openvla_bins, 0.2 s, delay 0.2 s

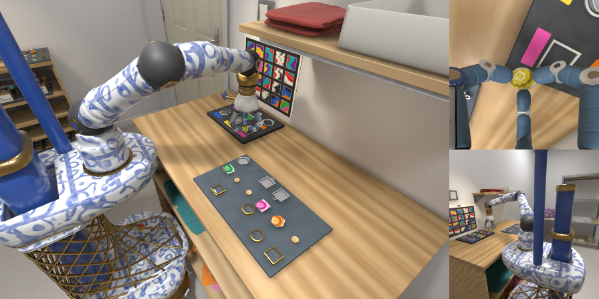R 79 -77 899, 2 78 62, 88 -31 36, 26, tips 0 -23 133, 18 10 133, -17 9 132. Base. Camera 556, -2 -78 -63

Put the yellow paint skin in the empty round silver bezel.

121 108 152 128 128 128 21 128 128 128 127 128 128 128 128 128 128 128 128
